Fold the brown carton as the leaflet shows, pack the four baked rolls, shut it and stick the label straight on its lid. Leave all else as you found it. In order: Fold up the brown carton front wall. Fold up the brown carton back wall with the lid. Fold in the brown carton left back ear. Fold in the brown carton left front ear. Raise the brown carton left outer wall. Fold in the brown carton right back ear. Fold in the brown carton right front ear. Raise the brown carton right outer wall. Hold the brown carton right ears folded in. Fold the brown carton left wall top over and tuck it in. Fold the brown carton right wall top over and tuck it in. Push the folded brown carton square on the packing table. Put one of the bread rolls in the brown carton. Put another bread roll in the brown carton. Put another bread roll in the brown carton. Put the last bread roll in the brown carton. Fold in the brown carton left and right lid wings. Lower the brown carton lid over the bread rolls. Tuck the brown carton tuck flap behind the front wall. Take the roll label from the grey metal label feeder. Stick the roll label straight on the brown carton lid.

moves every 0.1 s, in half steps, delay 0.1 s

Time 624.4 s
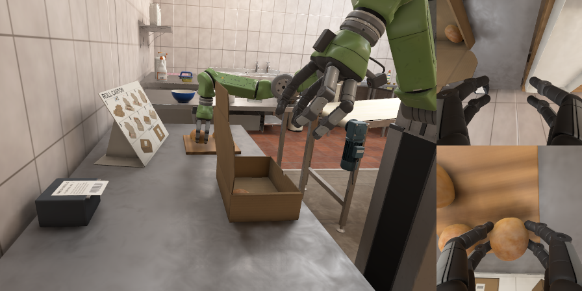C519 R487593541493600500502500400051t518467647i518534647m482534647r482466647e566532521 L534529361451587493513500401066t519541643i518459643m482459643r482541643e617523396

R540438457500498500500
R557458423500494498500i500499500
R568472402500492498500
R571480394498492498500
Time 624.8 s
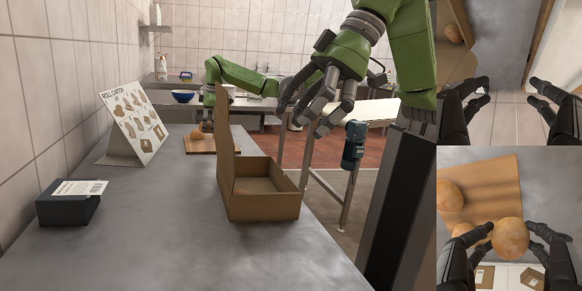C519 R495580533492600500504500400051t518467647i518534647m482534647r482466647e574534516 L534529361451587493513500401066t519541643i518459643m482459643r482541643e616523396

R573484393498494498500
R571484393498494498500
R569486392498492498500
R565488392498492498500
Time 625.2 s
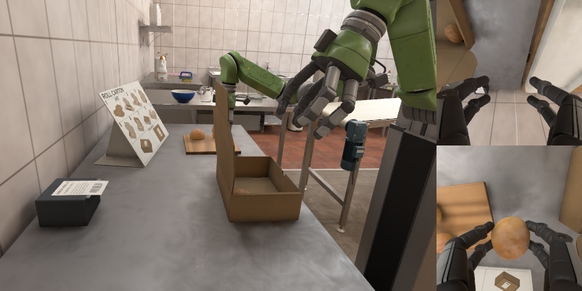C519 R509576511492600500509501400051t518467647i518534647m482534647r482466647e588538507 L535529361451587493513500401066t519541643i518459643m482459643r482541643e616523396

R553490390498494500500
R536494386
R517500385498498500500
R501502387
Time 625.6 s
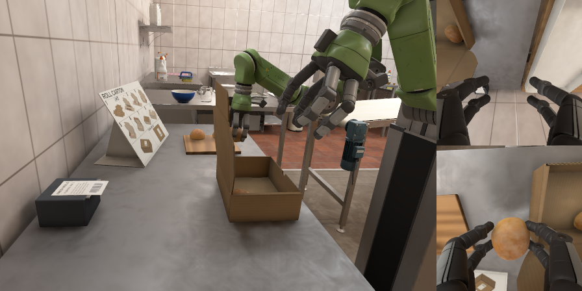C519 R520574487492600499513500401051t518467647i518534647m482534647r482466647e596540500 L535529361451587493513500401066t519541643i518459643m482459643r482541643e616523396

R493502386498500502500
R493506390497500504500e477496459
R495518404
R498532427
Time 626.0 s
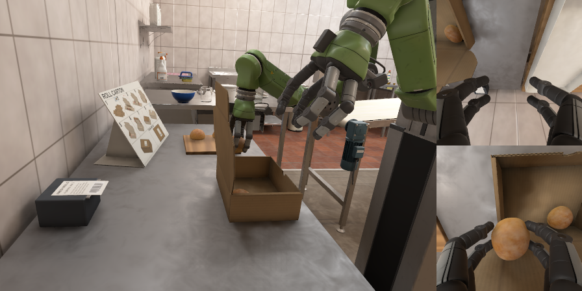C519 R519576463491600499513501401051t518467647i518534647m482534647r482466647e592540492 L534529361451587493513500401066t519541643i518459643m482459643r482541643e616523396

R499548460498500502500
R500562488
R502566502
R501560504
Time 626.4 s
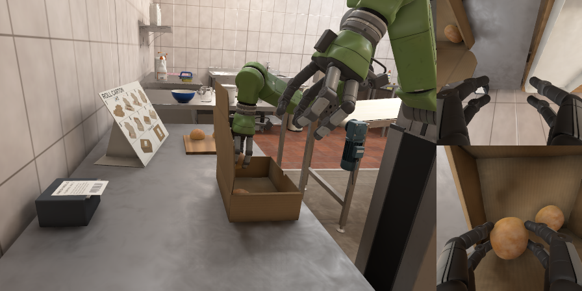C519 R519584452490600499513501401051t518467647i518534647m482534647r482466647e590543488 L535529361451587493513500401066t519541643i518459643m482459643r482541643e617523396

R502552502
R502546500
R502540500
R502538502
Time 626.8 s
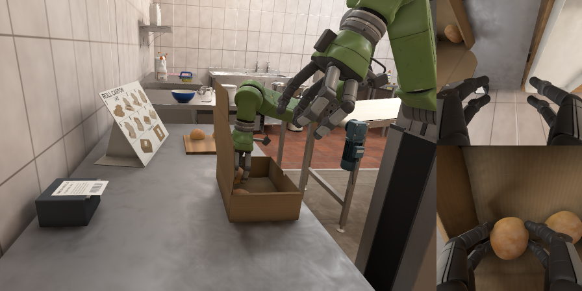C519 R518598452490599499513500401051t518467647i518534647m482534647r482466647e592547489 L535529361451587493513500401066t519541643i518459643m482459643r482541643e616523396

R502522502
R502506502
hold
hold
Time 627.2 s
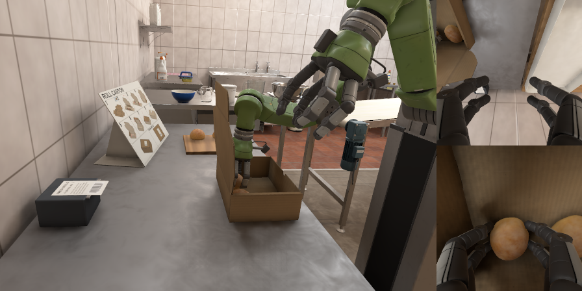C519 R518603452490599499513500401051t518467647i518533647m482534647r482466647e593549489 L535529361451587493513500401066t519541643i518459643m482459643r482541643e616523396

hold
hold
R502500502
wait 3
R502498502t500487500i500512500m500512500r500488500
hold
hold
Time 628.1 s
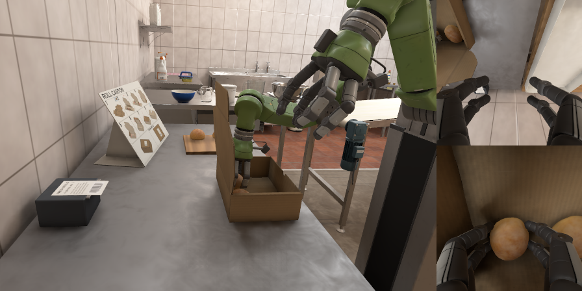C519 R518603453490599499513500401051t518466647i518534647m482534647r482466647e593549489 L535529361451587493513500401066t519541643i518459643m482459643r482541643e616523396

Ri500505500
hold
hold
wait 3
R502472502t500494500i500506500m500506500r500494500
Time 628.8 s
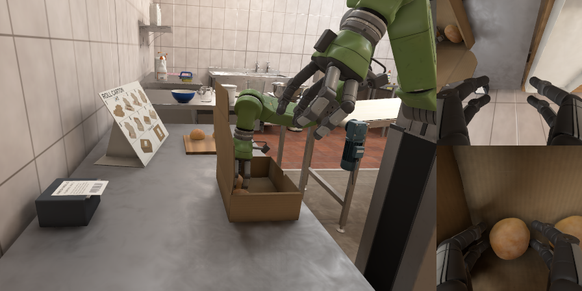C519 R518603453490599499513500401076t518454647i518546647m482545647r482454647e593549489 L535529361451587493513500401066t519541643i518459643m482459643r482541643e616523396

R502446502t500492500i500508500m500509500r500491500
R502428500
R502420500r500496500
R502408502
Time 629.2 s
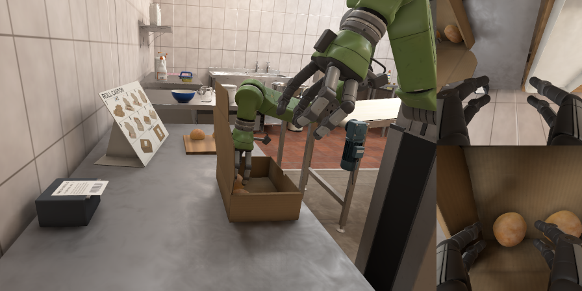C519 R519594453490599498513500401089t518447647i518552647m482553647r482447647e592547489 L535529361451587493513500401066t519541643i518459643m482459643r482541643e616523396

R501408510
R505438555
R510472606501500496500
R512488633
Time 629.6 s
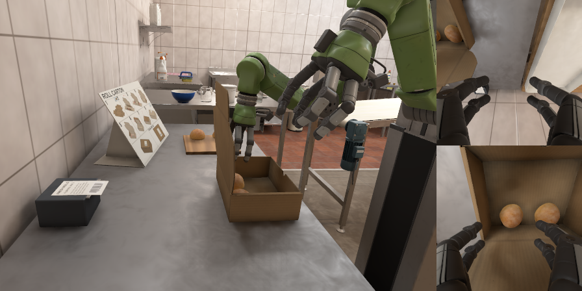C519 R518577454489599498513499401091t518446647i518553647m482554647r482446647e591541490 L535529361451587493513500401066t519541643i518459643m482459643r482541643e616523396

R512492637503500496500
R504496632503502496500
R494500622502506498500
R479504612502510500500
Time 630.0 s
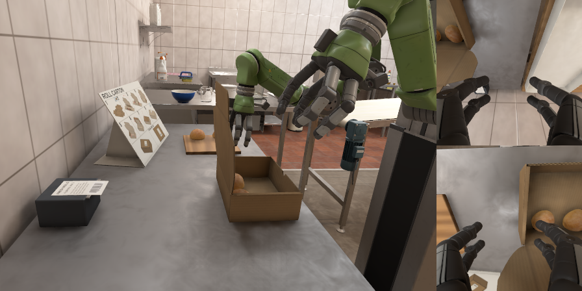C519 R521574481491600498513499401091t518446647i518554647m482554647r482446647e596540500 L535529361451587493513500401066t519541643i518459643m482459643r482541643e616523396

R468508605504514501500
R461508598504516503500
R459510595501518504500
R459510593501518504500
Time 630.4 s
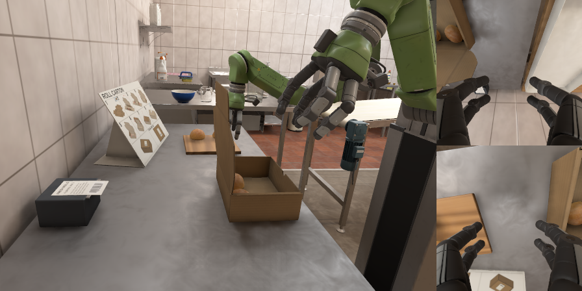C519 R514576507491600500503500400091t518446647i518554647m482554647r482446647e592540506 L534529361451587493513500401066t519541643i518459643m482459643r482541643e616523396

R459508593501518504500
R459508593501518506500
R459508591501520506500e463488533
R457508591503520506500e463482535
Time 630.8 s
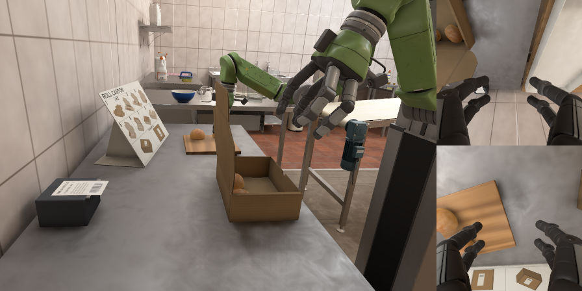C519 R505578527488599501490500400091t518446647i518554647m482554647r482446647e584540513 L535529361451587493513500401066t519541643i518459643m482459643r482541643e616523396

R457508593503518504500
R457510593501518504500
R457508591501518506500
R459508591501518506500
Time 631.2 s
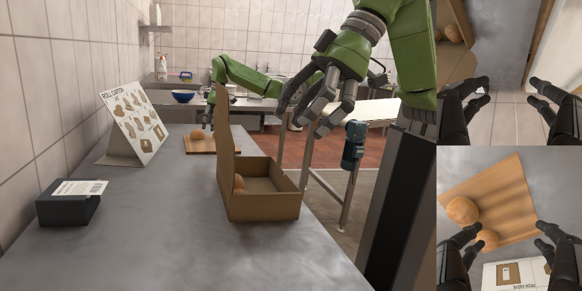C519 R495580547486599503476500403091t518446647i518554647m482554647r482446647e575535521 L535529361451587493513500401066t519541643i518459643m482459643r482541643e617523396

R462508586501518506500
R477504553
R492500517
hold
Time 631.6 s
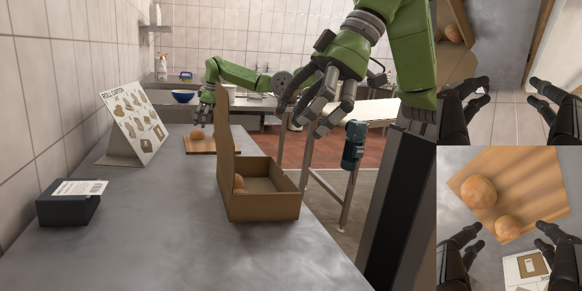C519 R487582564484599505466499406091t518446647i518554647m482554647r482446647e567530530 L534529362451587493513500401066t519541643i518459643m482459643r482541643e617523396

hold
hold
hold
hold
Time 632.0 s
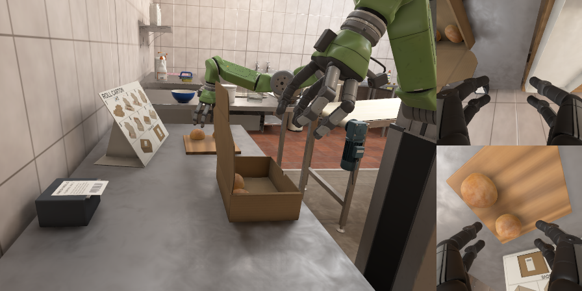C519 R487582564484598505466500406091t518446647i518554647m482554647r482446647e567530530 L535529361451587493513500401066t519541643i518459643m482459643r482541643e617523396

R502498498
R503498496
hold
hold
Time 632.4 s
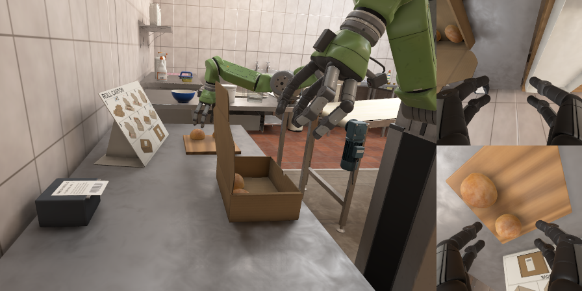C519 R487582564484598505466500406091t518446647i518554647m482554647r482446647e568530529 L534529361451587493513500401066t519541643i518459643m482459643r482541643e617523396

hold
R489520505
R478540511
R479546509
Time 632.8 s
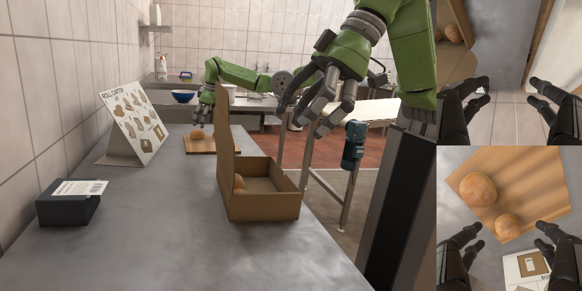C519 R486584564484598506466500406091t518446647i518554647m482554647r482446647e567529530 L535529361451587493513500401066t519541643i518459643m482459643r482541643e617523396

R485540506
R492536503
R496532503
R498532502
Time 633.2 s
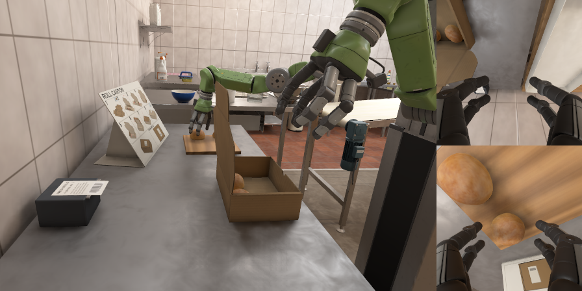C519 R482592566484599505466499406091t518446647i518554647m482554647r482446647e563528531 L534529361451587493513500401066t519541643i518459643m482459643r482541643e617523396

R498530502
R498518500
hold
hold
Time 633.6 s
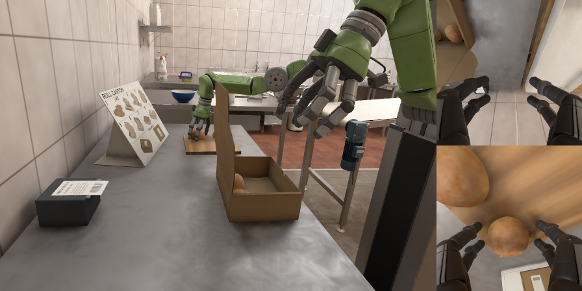C519 R481599566484599505466499406091t518446647i518554647m482554647r482446647e561527532 L535529361451587493513500401066t519541643i518459643m482459643r482541643e617523396

hold
hold
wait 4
Rt500521499i500483500m500484500r500517500
R504496499m500483500
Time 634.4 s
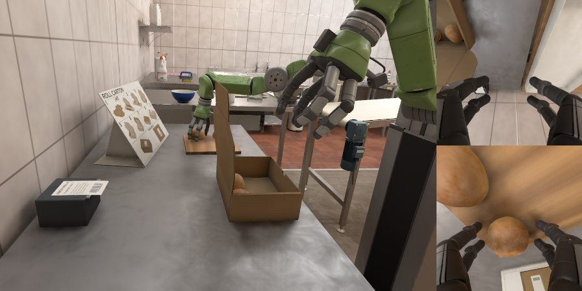C519 R481599566484598505466500406091t518446647i518554647m482554647r482446647e561527532 L534529361451587493513500401066t519541643i518459643m482459643r482541643e617523396

Ri500483500m500483500r500517500
Ri500491500m500490500r500510500
hold
Rt500501500m500495499
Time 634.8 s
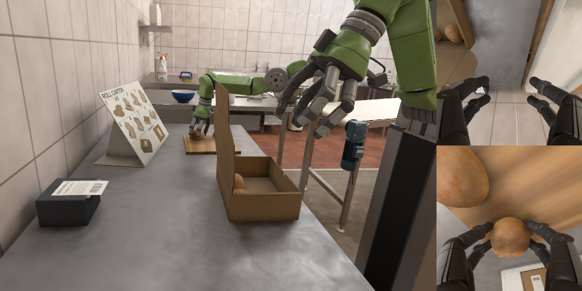C519 R481599566484598505466500406054t518466646i518536647m482537647r482464647e562527532 L535529361451587493513500401066t519541643i518459643m482459643r482541643e617523396

Rm500497499
hold
hold
R508464497
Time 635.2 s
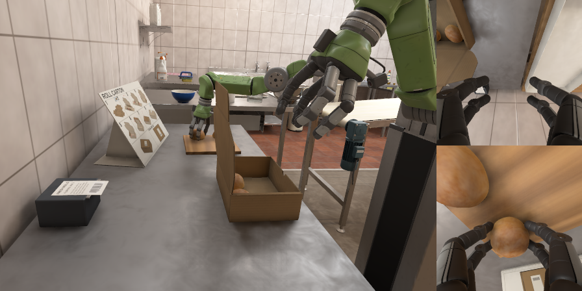C519 R481599566484598505466500406052t518466646i518534647m482535647r482466647e562527532 L534529361451587493513500401066t519541643i518459643m482459643r482541643e617523396

R515430494
R520414489
R525418477500498498500
R538440443501490496500
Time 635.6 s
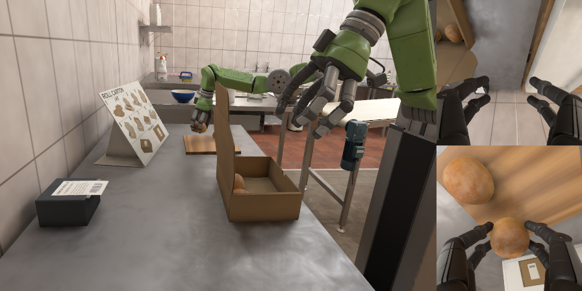C519 R483588565483598506466500406052t518466646i518534647m482535647r482466647e565529530 L534529361451587493513500401066t519541643i518459643m482459643r482541643e617523396

R553466404501482496500
R560482383499478494500m500498500
R563484377499476494500
R563486377499476494500
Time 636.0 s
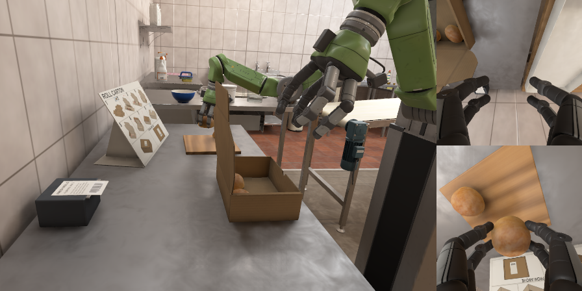C519 R493579548485599504476501403052t518466646i518534647m482535647r482466647e574535521 L534529361451587493513500401066t519541643i518459643m482459643r482541643e617523396

R563488377499476494500
R563490379497478494500
R563490379497478492500
R563490379499476492500
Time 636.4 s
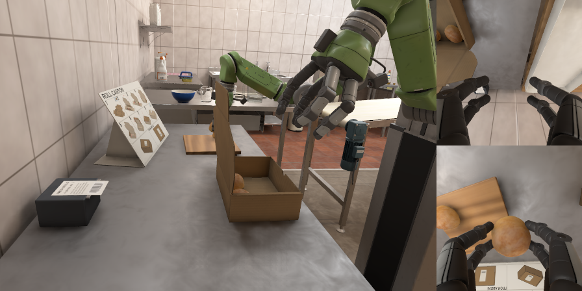C519 R506577522487599502493501400052t518466646i518534647m482534647r482466647e586540510 L535529361451587493513500401066t519541643i518459643m482459643r482541643e616523396

R561490379499476494500
R558490381497480496500
R554492382497484496500
R550498384498490498500
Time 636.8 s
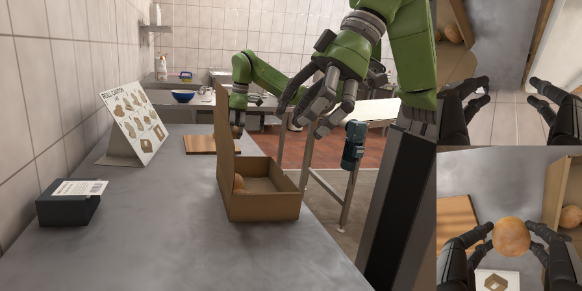C519 R519574497491600500509501400051t518466646i518534647m482534647r482466647e596541503 L535529361451587493513500401066t519541643i518459643m482459643r482541643e616523396

R544500385
R542502385
R540502384
R540504384498500502500
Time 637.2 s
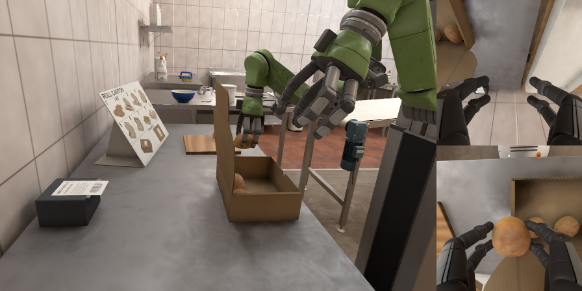C519 R528574472491600500513501401051t518466646i518534647m482534647r482466647e600542497 L535529361451587493513500401066t519541643i518459643m482459643r482541643e616523396

R540502386
R540502386
R539502388498500502500
R536508394
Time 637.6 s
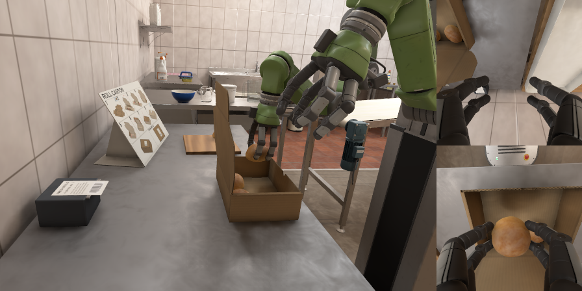C519 R536575447491600500513501401051t518466646i518534647m482534647r482466647e600543489 L535529361451587493513500401066t519541643i518459643m482459643r482541643e616523396

R533520406
R520542442
R509560481
R502568500
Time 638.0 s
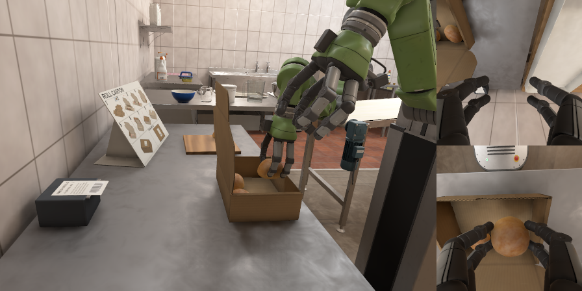C519 R542579429490599500513501401051t518466646i518534647m482534647r482466647e599545481 L535529361451587493513500401066t519541643i518459643m482459643r482541643e616523396

R499566504
R501558504
R502548502
R502544500
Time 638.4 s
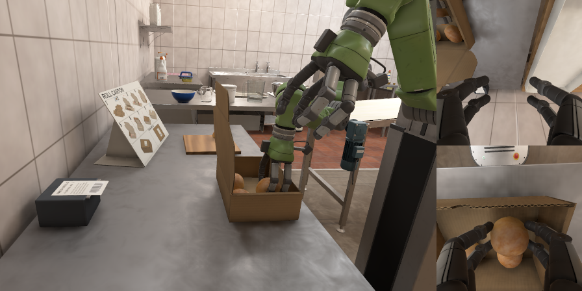C519 R542595428490600499513500401051t518466646i518534647m482534647r482466647e601551483 L535529361451587493513500401066t519541643i518459643m482459643r482541643e616523396

R502540502
R502524502
Re505488505
hold
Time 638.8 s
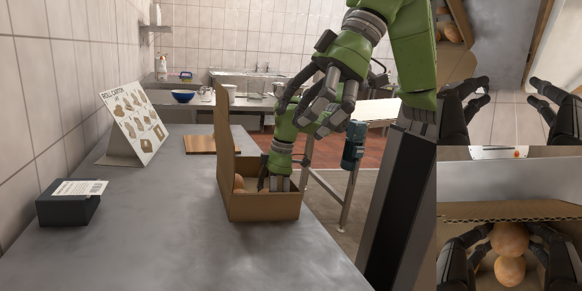C519 R543603428490599499513500401051t518466646i518534647m482534647r482466647e602552483 L535529361451587493513500401066t519541643i518459643m482459643r482541643e616523396

hold
hold
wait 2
R499500504
hold
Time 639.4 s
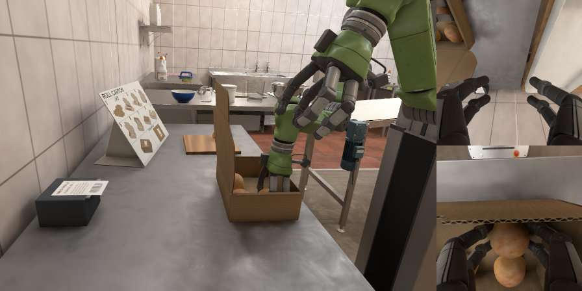C519 R543603428490599499513500401051t518466646i518534647m482534647r482466647e602552484 L535529361451587493513500401066t519541643i518459643m482459643r482541643e616523396

hold
hold
Rt500488501i500512500m500512500r500488500
hold
Rt500490500i500510499
